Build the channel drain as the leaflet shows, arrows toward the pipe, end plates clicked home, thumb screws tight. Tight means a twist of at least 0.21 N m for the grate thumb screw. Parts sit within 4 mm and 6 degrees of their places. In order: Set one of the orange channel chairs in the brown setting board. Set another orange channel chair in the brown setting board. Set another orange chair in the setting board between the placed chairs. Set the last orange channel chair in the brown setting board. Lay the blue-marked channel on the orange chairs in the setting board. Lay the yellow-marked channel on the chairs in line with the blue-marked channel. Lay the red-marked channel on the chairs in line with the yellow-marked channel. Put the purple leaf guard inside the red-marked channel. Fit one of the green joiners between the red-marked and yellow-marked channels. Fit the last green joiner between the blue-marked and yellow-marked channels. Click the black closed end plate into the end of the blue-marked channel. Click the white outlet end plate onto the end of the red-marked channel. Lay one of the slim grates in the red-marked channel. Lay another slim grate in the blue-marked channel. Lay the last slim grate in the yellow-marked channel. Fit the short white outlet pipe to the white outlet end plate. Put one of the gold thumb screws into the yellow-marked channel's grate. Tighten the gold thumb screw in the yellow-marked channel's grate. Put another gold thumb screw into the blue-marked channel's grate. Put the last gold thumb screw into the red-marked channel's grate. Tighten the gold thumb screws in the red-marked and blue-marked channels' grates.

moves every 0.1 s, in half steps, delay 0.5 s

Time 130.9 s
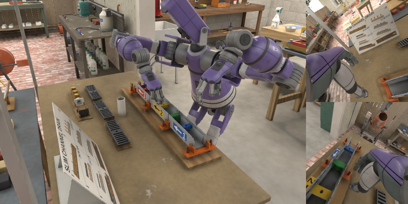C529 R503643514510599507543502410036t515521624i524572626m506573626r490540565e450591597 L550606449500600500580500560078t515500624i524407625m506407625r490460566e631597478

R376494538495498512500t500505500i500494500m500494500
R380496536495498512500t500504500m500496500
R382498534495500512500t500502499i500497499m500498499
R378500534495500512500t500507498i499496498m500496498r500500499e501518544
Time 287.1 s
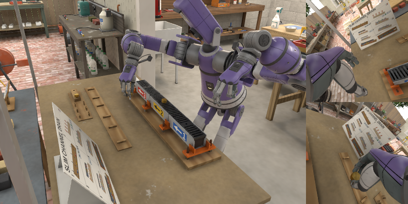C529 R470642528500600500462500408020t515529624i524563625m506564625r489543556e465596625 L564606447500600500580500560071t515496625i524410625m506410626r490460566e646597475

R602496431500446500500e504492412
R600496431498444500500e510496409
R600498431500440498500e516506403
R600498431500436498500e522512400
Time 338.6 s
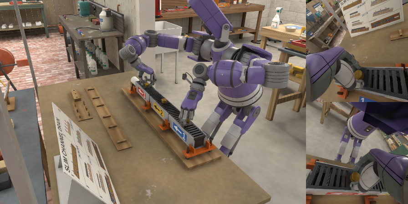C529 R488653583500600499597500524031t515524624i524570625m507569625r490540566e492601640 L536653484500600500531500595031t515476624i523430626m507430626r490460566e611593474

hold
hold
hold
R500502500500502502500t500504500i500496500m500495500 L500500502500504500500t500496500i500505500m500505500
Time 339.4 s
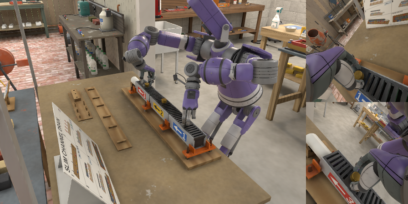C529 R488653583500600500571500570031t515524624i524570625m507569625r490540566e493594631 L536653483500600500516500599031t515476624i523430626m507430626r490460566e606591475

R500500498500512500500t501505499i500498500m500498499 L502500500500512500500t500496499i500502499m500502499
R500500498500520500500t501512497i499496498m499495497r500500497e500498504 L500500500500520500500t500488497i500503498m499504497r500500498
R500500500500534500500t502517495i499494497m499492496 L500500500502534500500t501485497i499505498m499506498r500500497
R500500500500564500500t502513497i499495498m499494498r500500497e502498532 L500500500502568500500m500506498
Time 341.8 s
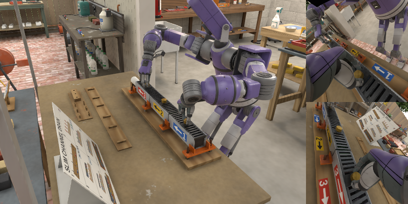C529 R488653583500600500455500411020t513529624i523564625m506564626r490542556e508600679 L536653484499600500492500400019t516472624i524438625m506437625r490457556e601605474

R498500500502610502500 L500500498498574498500
R498500500502608502500e471470384 L500500498498530498500
R498500498504570502500
L502500498498500500500
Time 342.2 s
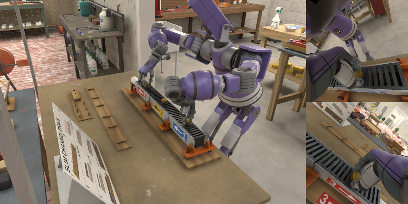C529 R488653583501600499407500463020t514529624i523564625m506564626r490543556e502593667 L536653484499600501423500436019t516472624i524438625m506437625r490457556e585600480

hold
hold
R500500500502496500500t503514496i499493498m500493497 L500500500500494500500t500486496i498506498m500506498
R500500502500490500500t501506499i500497499m500497499 L500500500500488500500t500495499i499502499m500502499e504496500
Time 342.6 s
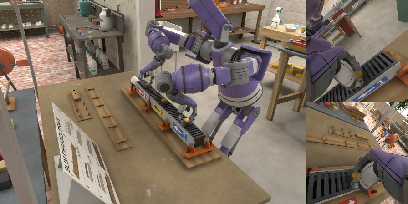C529 R488653583499600499405500531020t514529624i523564625m506564626r490543555e496588647 L536653484500600501406501465019t515472624i524438625m506437625r490457556e582596483

R500500500500478500500t500499500i500501500m500501500 L500500500500478500500t500501500i500499500m500499500
R500500500500464500500t499499500i500501500 L500500500500464500500t501501500
R500500500500432500500t499498500i500502500m500502500 L500500500500432500500t501502500i500498500m500499500e523504488
R500500500500406498500t499498500i500502500m500502500 L500500500500406500500t501502500i500498500m500498500
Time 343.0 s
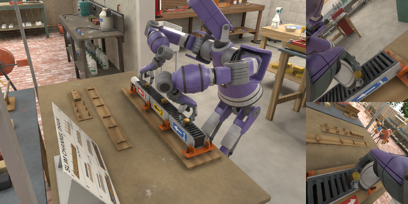C529 R488653583500600500405500532020t515529624i524564625m506563626r490543555e496588646 L536653484500600500407500463019t515472624i524438625m506437625r490457556e582596482

R500500500500392500500t500496500i500504500m500504500e539538612 L500498500500392500500t501504500i500496500m500496500e562506472
R502498500500388500500m500504500 L500500502500388502500t500502500m500497499
R502500500500396500500t500498500i500502500r500499503 L500500502500396502500i500497500m500497500r500501502e586496472
R500500500500404500500r500499505 L500500500502404500500i500498500r500501505
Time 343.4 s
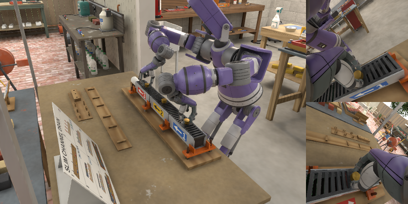C529 R488653583500600500400500502024t515526625i524566625m506565626r490543555e497590655 L536653484500600500422500437024t515474624i524436625m506435626r490457556e585596481

R500500502498408498500r500499505 L500498500502408502500i500498500r500501505
R500500502498414498500t500501500r500499505 L500500500500412502500r500501506e585496489
R498498500498414500500r500499505 L500500500500414502500r500501505
R498498498500410500500r500499504 L500500500500412500500r500501504
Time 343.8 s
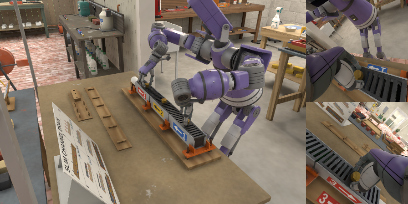C529 R488653583500600501428501431031t514523625i524569625m506570626r490543556e505597675 L536653484500600499490499400030t515477624i524432625m506431625r490457556e600597475

R500500500500410500500r500499503e472516466 L500498500500410500500
R500500500500410500500 L498500500500410502500e566502504
R500502500500412500500 L498500502500414502500r500500501e550514503
R500500500500414500500 L500500502502416500500
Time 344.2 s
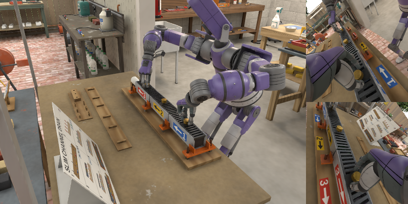C529 R488653583500600500486500401031t515524625i524569625m506570626r490541563e507601679 L536653484500600500555500416031t515477624i524430625m506430625r490459563e618596472

R502500500500416500500 L500500500500416500500e520516501
R500500500500418500500e470496432 L500500498500418500500e502518498
R500500500502416500500 L500500498500414500500
R500502500502410500500 L498498498500408502500
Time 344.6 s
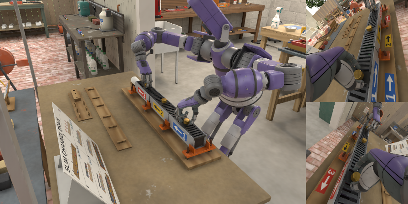C529 R488653583499600500549500413031t515524625i524569625m506570626r490540566e501603670 L536653484500600499594499467031t515477624i524430625m506430625r490460566e631597473

R498504500502402500500e481488417 L498500498500400500500
R498500500500396502500 L498500498500394500500
R498498500500392502500e491482422 L498500498498390500500
R500502500502388502500 L498500498498386500500
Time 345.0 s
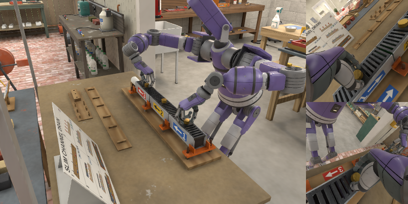C529 R488653583500600500591500459031t515524625i524569625m506570626r490540566e495603655 L536653484501600500596499528031t515477624i524430625m506430625r490460566e632599473

R498500500502398502500e506446441 L500498498498396498500e395478521
R498500500502436502500 L500500500500436498500
L502500502500476498500
R502502502500496500500
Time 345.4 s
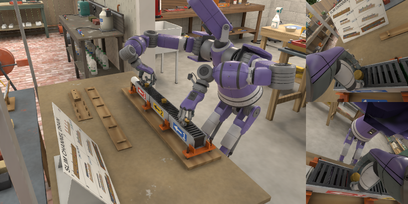C529 R488653583500600499594500534031t515524625i524569625m506570626r490540566e492601638 L536653484500600501549500587031t515477624i524430625m506430625r490460566e616594473

L500500500
hold
Rt500504500i500497500m500496500 Lt500497500i500502500m500503500
R498500500500504500500t500506500i500495500m500494500 L500500500500502500500t500495500i500504500m500505500
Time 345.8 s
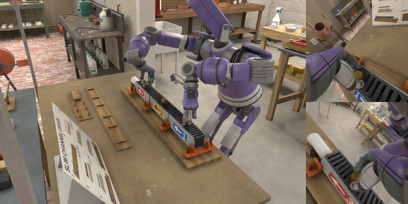C529 R488653583500600501567500575031t515524625i524569625m506570626r490540566e493594630 L536653484500600500501500600031t515477624i524430625m506430625r490460566e602591476

R498500500500506500500t500501500m500494500 L498500500500504500500i500504500m500505500
R500500500500506500500i500495500m500494499 L498500500500506500500t500499500i500504500m500505500
R500500500500506500500i500495500m500494499 L500500500500506500500t500501500i500504500m500505500
R500500500500508500500i500495500m500499499 L500500500500508500500i500504500m501501500
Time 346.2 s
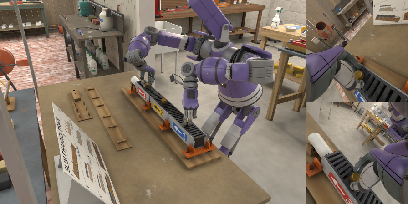C529 R488653583500600500566500575030t515524625i524569625m506569626r490540566e493594630 L536653484500600500501500600030t515476624i524431625m506431626r490460566e602591476

R498500500500512500500i500495500 L500500500500512500500i500504500
R498500500498520500500t502517496i499494498m499492497r500500499e501496508 L500500500500520500500
R500500498498534500500t504529490i498489495m499486494r500500497 L500500500500532500500t501484496i498506498m499509496r500500499
R500500498500562500500t504532488i497486494m499483493 L500500500502564500500t503472491i497512496m499515494r500500497
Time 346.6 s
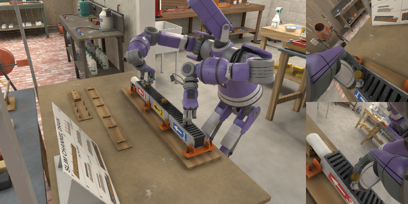C529 R488653583500600500570500572023t514525625i524563625m506563626r490540566e493595630 L536653484500600500505500600023t515475625i524436625m506436626r490460566e603591475

R500500500500592500500t504528490i497487495m500484493r500500497e503504550 L500500502502594500500t503471490i498513495m499515494e591520486
R502500500500604502500t503527490r500500497 L502500502500606500500t502470489i498514495m499515494r500500497
R500500500500606500500t504531488i497484494m499482492e513500581 L502500502500610502500t502467486i498516493m499516492r500500497
R500500500498600500500t504535485i497483493m498481491r500500497 L500500500500604502500t502464484i497518493m499518491
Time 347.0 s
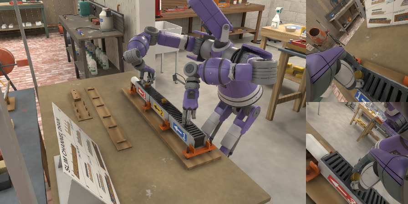C529 R488653583500600500580500560019t514528624i524561625m506563625r490540565e493594632 L536653484500600500520500598021t515474624i524438625m506437625r490459566e607592474

R500500500498594500500t505538483i496481492m498479490r500501497 L500500498502596500500t502463483i497519492m500519490r500500497
R500500500498590500500e527500580 L502500498502592500500
R500500500500586500500r500501498 L502500498502588502500r500499497
R498500500500586500500i497480492r500501498 L500500498502586502500
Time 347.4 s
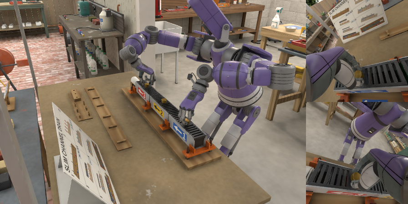C529 R488653583500600500600500492019t514528624i524561625m507563625r490540561e494595645 L536653484501600500581499558018t516472624i524439625m505438625r490459562e627598472

R498500500500586500500 L500500498500588500500
R498500500500588500500t502537483i498479491r500501499 L500500500500592500500i495517493m499520490r500499498
R500500500498588500500 L500500500502592498500
R500500500498584502500t501536483e527512540 L500500498502586498500
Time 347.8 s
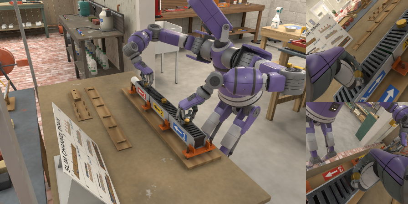C529 R488653583500600500572501431016t515529624i522561625m500560625r490541558e499596662 L536653484500600500600500493017t516471624i525440625m506438625r490459559e634602473

R500500500500576500500t500535484i497480491m505483491e518516529 L498500498500578500500t500465484i497519492r500499499
R500498498500546500500t501537483i497479491m505482490 L498500498500548500500
R498498498500516500500 Lt498465484m506518490
L498500500
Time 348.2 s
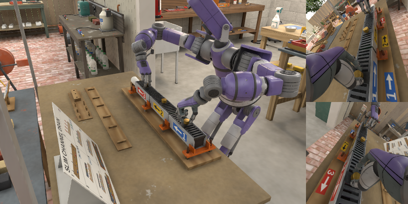C529 R488653583500600500516500401016t516529624i523561625m500559624r490543556e506597675 L536653484500600500575500433016t517470624i524439625m500439625r490458556e625603472

Lt496465484
Lt496468486i496516493m498517492
Lt499465484i495517493m497519492
R500500500500520500500 L500500500500522500500t501464483i496516493m497520490
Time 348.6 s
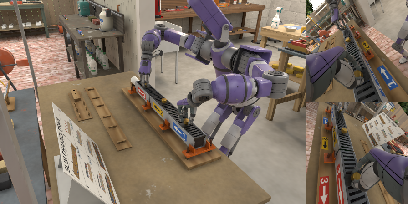C529 R488653583500600500480500402016t513529624i524561625m502560625r490543556e508599679 L536653484500600500546500411015t518470624i524439625m502440625r490457555e616604471

R500500500500554500500e500512504 L498500498500556500500m499521489
R498500500500574500500 L496500498500574498500t503465484m499522489
R498498500498556500500e494506492 L498500500500554498500
R498498500498526500500m503479488 L498500500500526500500e474494506
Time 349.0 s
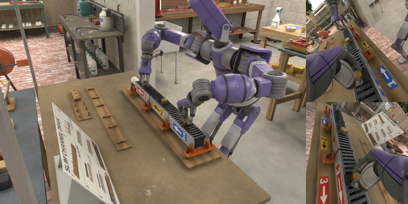C529 R488653583500600500480500402016t513529624i524560625m502560625r490543556e508599679 L536653484500600500546500411017t513471624i525441624m506437626r490457555e616604472

hold
Rm501478489 Lt502465484m504522489
Rt508537483m495482492
R500500500502512500500e494508494 L496500502500512498500
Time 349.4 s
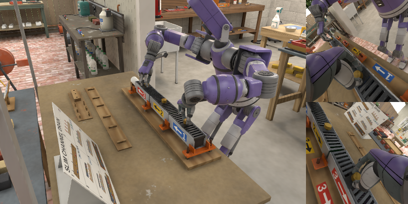C529 R488653583499600500443499418016t509529624i524559625m501562625r490543556e507600678 L536653484500600500507500400016t514470624i525441624m502438625r490457555e605604473

R498500502502552498500t512537483i495483492m495480491e478516473 L496500502500552500500
R498500502502582498500t514537483m497478489 L496500500500582500500m504522488
R496500502500562500500 L496500500500560500500
Rt515537483i498482492m502477488 L498500502500524498500t497466484i495516493
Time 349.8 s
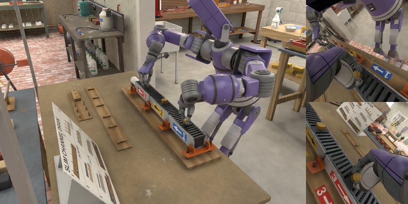C529 R488653583499600499441499420016t507529623i525558624m510563625r490543556e507600678 L536653484500600500504500400015t514470624i525442624m501438625r490457555e604603473

Lm500521490
R498500504502502500500
Ri497481491m501480490 Lt496465483m497520491
Lt498464483i498513494m494518492
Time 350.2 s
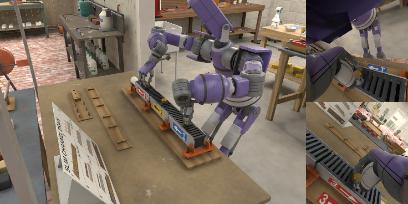C529 R488653582500600499413499450016t507529623i522559625m499560625r490543556e502601671 L536653484500600501464501407016t518470624i526441624m505437625r490457555e594604476

hold
R500500500500516500500 L494502502498518502500m495520491
R500500500500558498500t512538482i495480490m500481490 L494502502498564502500t500465484i499512495m496522490e455486519
R500500500500576498500 L494502502500584500500e446468528
